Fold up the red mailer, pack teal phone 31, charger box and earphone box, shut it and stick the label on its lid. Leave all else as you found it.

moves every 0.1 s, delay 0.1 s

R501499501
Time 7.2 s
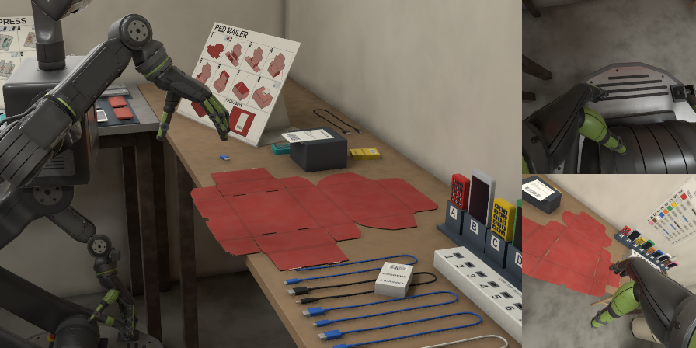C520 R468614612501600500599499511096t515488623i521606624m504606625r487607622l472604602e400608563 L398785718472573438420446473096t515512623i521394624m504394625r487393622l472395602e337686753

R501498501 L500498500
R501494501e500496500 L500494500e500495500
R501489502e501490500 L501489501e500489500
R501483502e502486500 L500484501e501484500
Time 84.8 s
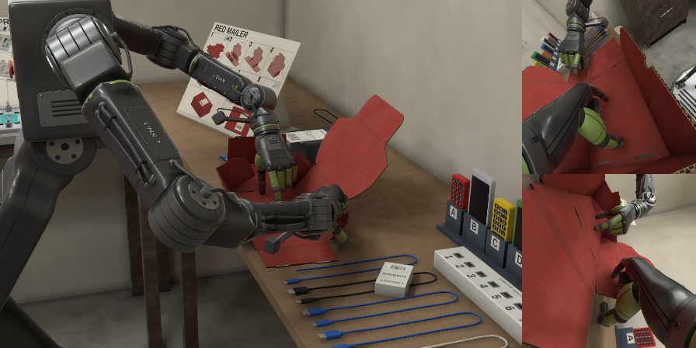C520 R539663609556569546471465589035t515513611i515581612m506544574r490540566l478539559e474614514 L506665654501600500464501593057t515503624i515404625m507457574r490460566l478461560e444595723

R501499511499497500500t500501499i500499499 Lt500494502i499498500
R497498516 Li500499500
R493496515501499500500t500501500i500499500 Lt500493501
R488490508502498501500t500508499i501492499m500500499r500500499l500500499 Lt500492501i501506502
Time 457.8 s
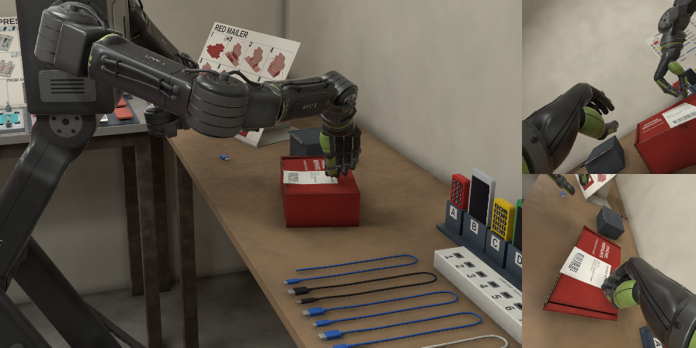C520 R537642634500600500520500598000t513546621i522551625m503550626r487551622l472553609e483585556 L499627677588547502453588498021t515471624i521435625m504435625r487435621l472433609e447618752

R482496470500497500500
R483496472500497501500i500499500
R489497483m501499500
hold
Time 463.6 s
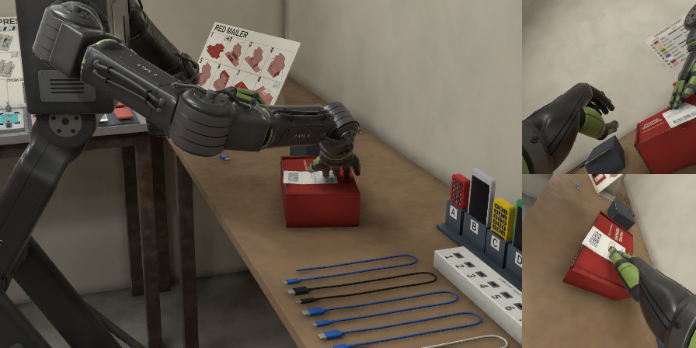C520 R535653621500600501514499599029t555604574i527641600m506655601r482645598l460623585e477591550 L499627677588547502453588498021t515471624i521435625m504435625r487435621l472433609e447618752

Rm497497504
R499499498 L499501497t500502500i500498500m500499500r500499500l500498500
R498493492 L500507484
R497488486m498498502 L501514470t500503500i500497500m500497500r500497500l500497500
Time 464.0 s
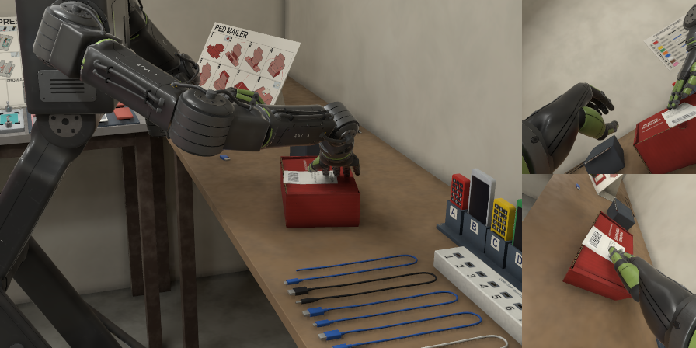C520 R535653620500600501514499599030t555604574i527643598m503654601r482645598l460623585e477591550 L499628676588547502453588498022t515472624i521435625m504435625r487434621l472432609e447619751

R495489479m500498502 L502518463e509521463
R493494474m502501499 L502519462t500502500i500498500m500498500l500498500e508519462
R493501472m502501498 L503518462e506517462
R494505474 L504517463500500500500e504514462
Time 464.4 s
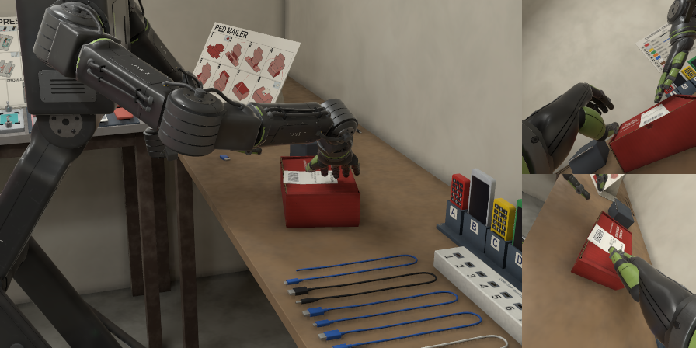C520 R533650610500600500514500599029t555604574i527643598m503653603r482645598l460623585e473588544 L501636661588547503453588498027t515474624i521432625m504432625r487432621l472429609e450627737

R496507485 L506517464e504512463
R498507496 L509516465e504509464
R499508501 L515515468e505506466
R499507501 L519512473e506502471
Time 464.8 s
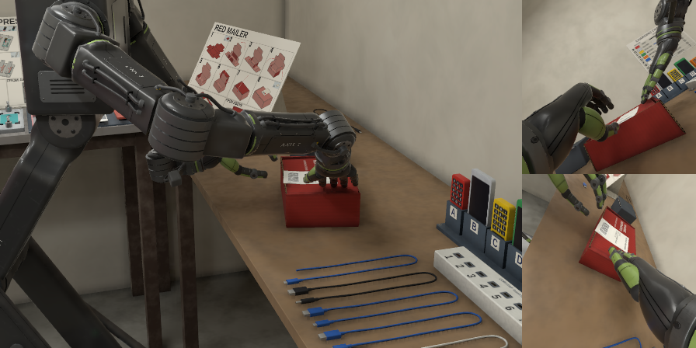C520 R532653605500600500514500599030t555604574i527643598m504654601r482645598l460623585e470589541 L505644645588547503453588498028t515475624i521431625m504432625r487431621l472429609e452633721

R499505501m500500501 L513507484
Rm499500501
Rm499498503
R498502502m499497504 L499499502
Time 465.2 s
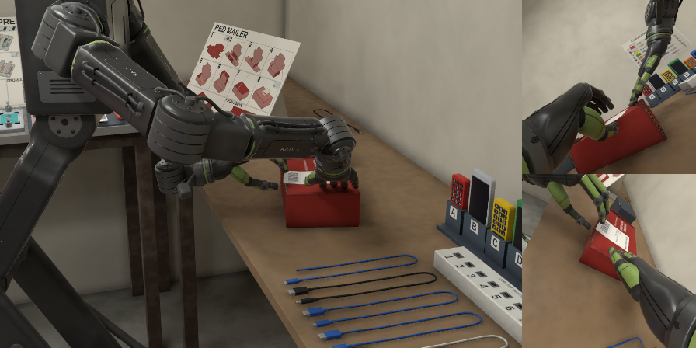C520 R532654605500600502515498599031t555604574i527643597m505656598r482646597l460623585e470590541 L509647638588547503453588498028t515475624i521431625m504432625r487431621l472429609e454633713

hold
Ri500502497m499496505 L502499501
L505499501
Rr500499501 L507499502
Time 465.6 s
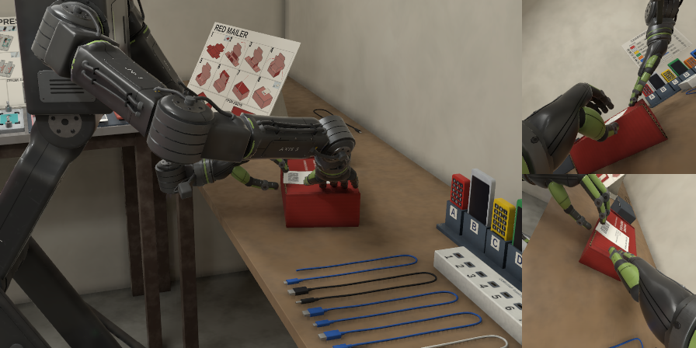C520 R532654605501600502515498599031t555604574i527643597m504656599r482646597l460623585e470590541 L510647639588547502453588499028t515475624i521431625m504432625r487431621l472429609e454633713

Ri500502498 L507499502
Rm499495506r500499501 L504497502
Ri501502497r500499501 L501495501
Rm499494506 L499494501
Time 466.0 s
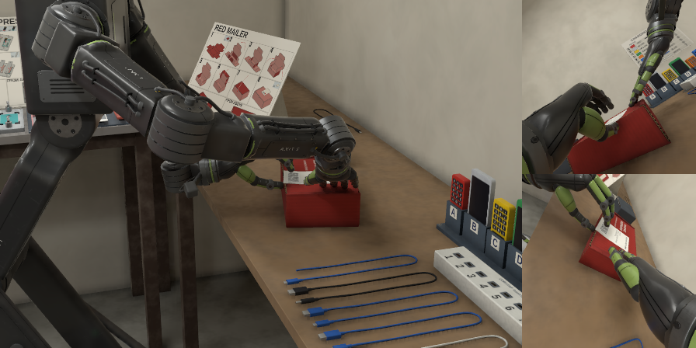C520 R532654605501600502515498599031t555604574i527645596m504656599r482645597l460623585e470590541 L512646639588547503453588498028t515475624i521431625m504432625r487431621l472429609e455632713

Ri500499501m499494507r500499501 L499494501
Rm499493508 L500494501
Rm499492508 L501495501
L502495501
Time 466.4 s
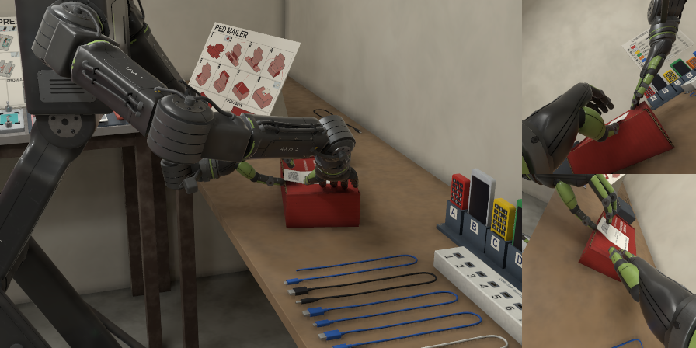C520 R532654605501600502514497599031t555604574i527644596m504655600r482645598l460623585e470590541 L513644639588547503453588498029t515475624i521431625m504432625r487431621l472429609e455632713

Rm500492508 L502496501
L503496501
Rm500492509 L504496501t500498500
Rr500501500 L506496501t501496500
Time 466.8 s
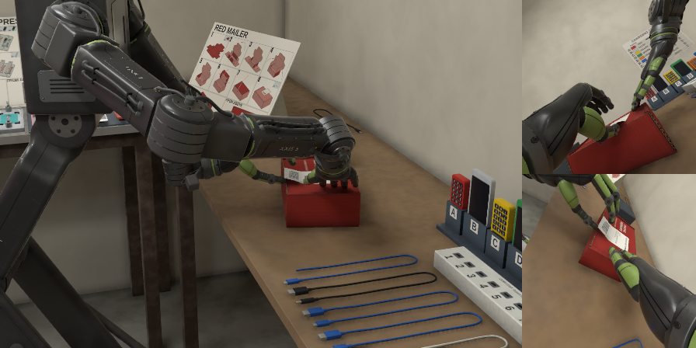C520 R532654605501600503515497599030t555604574i527644597m504654600r482644598l460623585e470590541 L514643639588547503453588499032t514478625i521431625m504432625r487431621l472429609e456632714

L506497501
Rm502491509 L504498501500500499500t501493499
Rm503491510r500500499 L502498501t502491499
Rm504491510r500501499 Lt502490498
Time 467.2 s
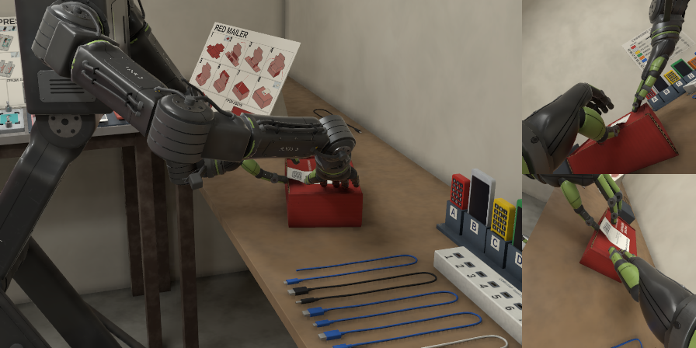C520 R533654605501600503515497599030t555604574i527644597m501654601r482645598l460623585e470590541 L515642639588547503453588499033t514480625i521431625m504432625r487431621l472429609e456631714

Rm505491510r500500499 Lt502490498
Rr500499501 Lt502490498
Rm506491509 L501497501t502493499
L500496501t500502500
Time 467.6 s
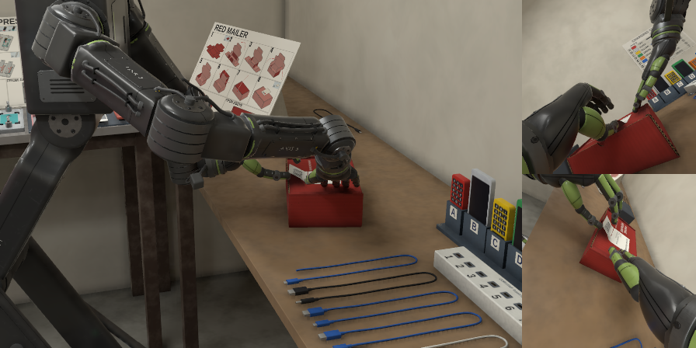C520 R533654605501600503515497599030t555604574i527644597m502654601r482645597l460623585e470590541 L516642639588547503453588499025t515472624i521431625m504432625r487431621l472429609e457631714

Rm506491509 L501495501t499505501
Rm506490510 L504495501
L505496500e506496499
L505496501
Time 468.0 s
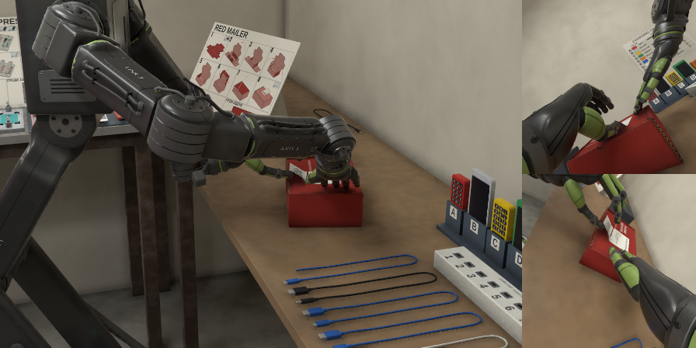C520 R533654605501600503516497599030t555604574i527644597m503654602r482645598l460623585e470590541 L517640639588547503453588499028t515475624i521431625m504432625r487431621l472429609e457631714

L503497501
Rm506490510
hold
hold
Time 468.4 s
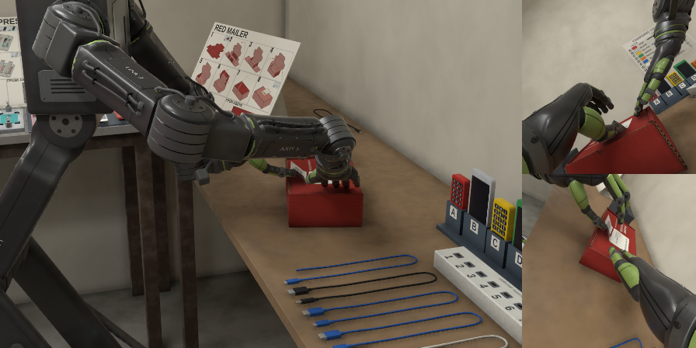C520 R533654605501600503516497599030t555604574i527644597m504654602r482645598l460623585e470590541 L519640639588547503453588499028t515475624i521431625m504432625r487431621l472429609e459630714

hold
hold
L499499500
hold
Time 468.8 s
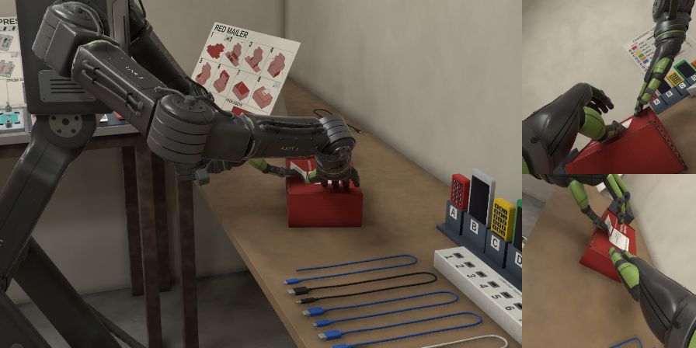C520 R533654605501600503516497599030t555604574i527644597m505654602r482645598l460623585e470590541 L519640639588547503453588499028t515475624i521431625m504432625r487431621l472429609e459630714

hold
hold
L498503502500501500500
L498505504500503500500
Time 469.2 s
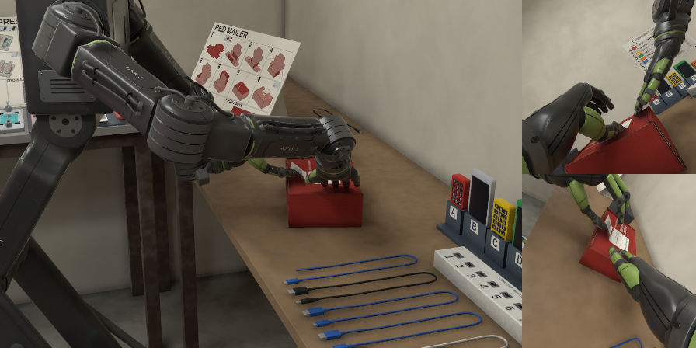C520 R533654605501600503516497599030t555604574i527644597m505654602r482645598l460623585e470590541 L518640639588547502453588499028t515475624i521431625m504432625r487431621l472429609e459630714

L499504508
L500501512
L500500514
L500500514r500502500l500502500
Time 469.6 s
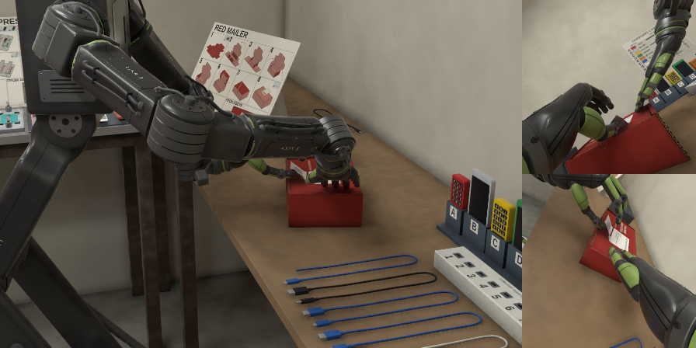C520 R533654605501600503516497599030t555604574i527644597m505654602r482645598l460623585e470590541 L518642643588547500453588500028t515475624i521431625m504432625r487431621l472429609e458629717

L499501509t500495499i500502499
L498502504t500495500i500505500m500504500r500504500l501505500
L498502501
L498502501t500497500m500504500r500504500l500505500
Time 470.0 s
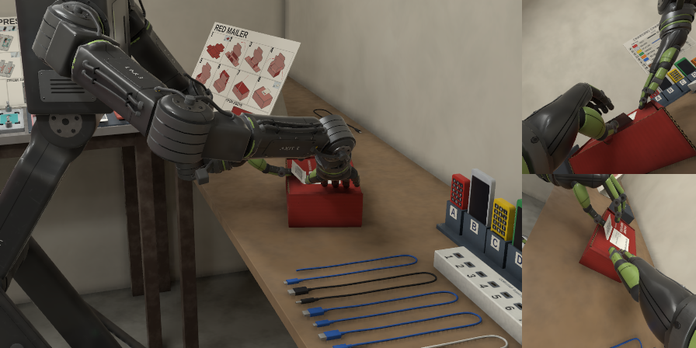C520 R533654605501600503516497599030t555604574i527644597m505653602r482645598l460623585e469590541 L518642645588547500453588500023t515472624i521434625m504433625r487434621l472432609e457629721

L498501500t500497500i500504500m500504500r500504500
Rm504490510 L497502501t500498499i500502499m500501500r500505500l500504500
L497502501t500497500i500504500m500504500l500503500
L498502501t500497500i500504500m500504500r500504500l500505500
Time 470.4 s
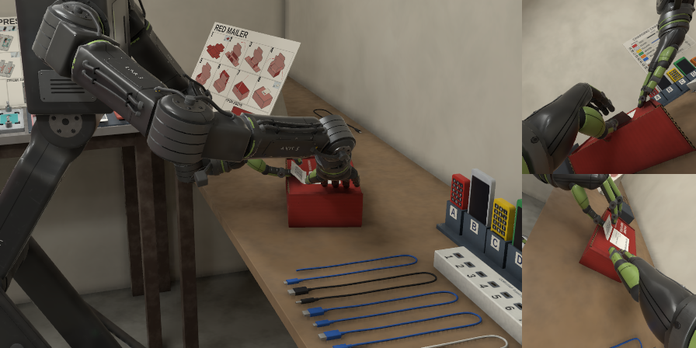C520 R533654605501600503516497599030t555604574i527644597m505653602r482645598l460623585e470590541 L518643645588547500453588500015t515468624i521438625m504438625r487439621l472437609e457629721

L498501501m500504500r500504500
L498501501t500497500i500504500m500505500
L498501501t500497500i500503500
Lt500497500
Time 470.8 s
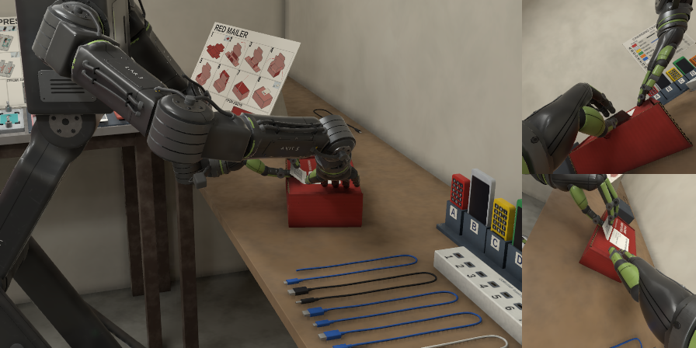C520 R533654605501600503516497599030t555604574i527644597m505653602r482645598l460623585e470590541 L517645645588547500453588500006t515465624i521443625m504443625r487444621l472442609e456630721

Li500502500
Li500501500
Lt500497499i500502499m500501499
Lt500501500i500499500m500499500
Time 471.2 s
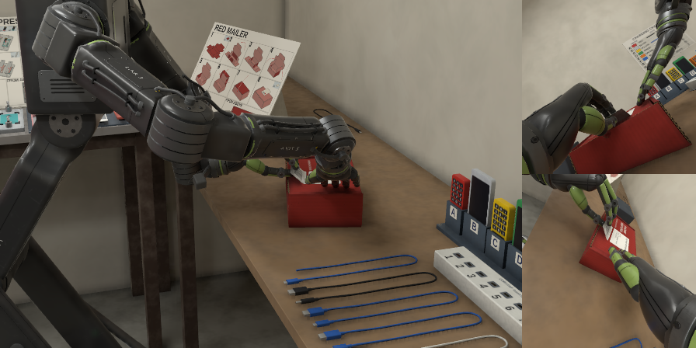C520 R533654605501600503516497599030t555604574i527644597m505653602r482645598l460623585e470590541 L517645645588547500453588500002t515462624i521445625m504445625r487444621l472442609e456630721

Lt499500500i500499500m500500501
Lt500499500i500501500m500500501
Lt500497500m500501500
L500498501t500497499m500501499
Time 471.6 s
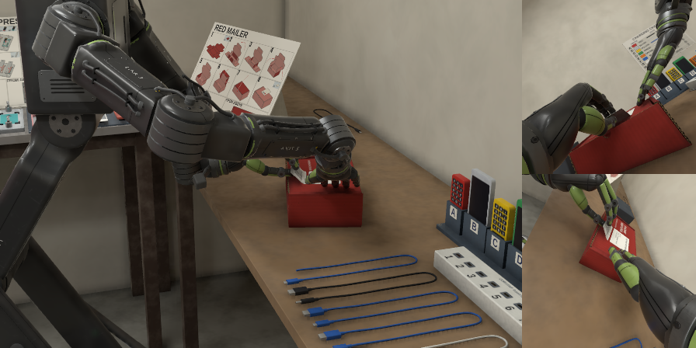C520 R533654605501600503516497599030t555604574i527644597m505653602r482645598l460623585e470590541 L517645645588547500453588500001t515461624i521446625m504445626r487444621l472442609e456630721

Rm504489510 L500496501r500504500l500503500
L500495501i500501500r500507500l500507500
L500496501m500501500e504497500
Rm504489510 L500496501t500498500r501501500
